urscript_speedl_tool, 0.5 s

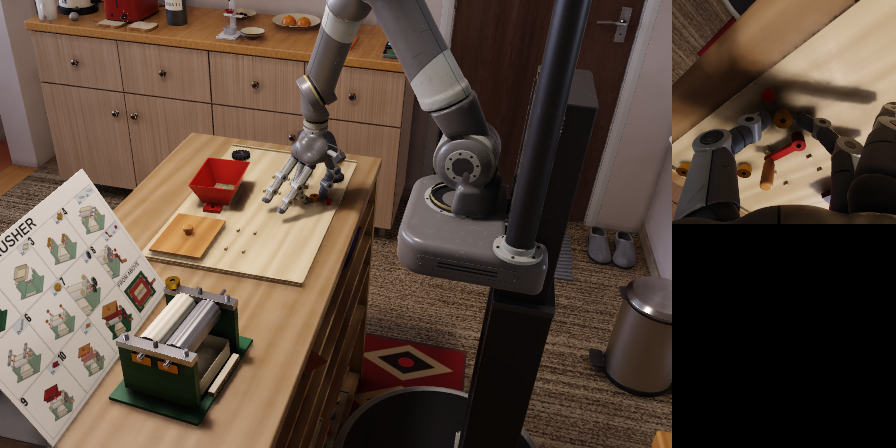R -23 845 1488, 0 100 0, -77 0 -64, 35, tips 0 -30 176, 30 124 158, 0 28 178, -30 125 157. Base. Camera 877, 2 53 85, 100 -4 0

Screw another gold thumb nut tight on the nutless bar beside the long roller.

speedl(in_tool([-0.001, 0.001, 0.002, 0.00, 0.00, 0.00]), a=5)
rq_move(213)
set_thumb([0.000, 0.010, 0.000])
set_index([0.000, -0.003, 0.001])
set_middle([0.000, -0.007, 0.000])
set_ring([0.000, 0.000, 0.000])
set_base([0.000, 0.000, 0.000])
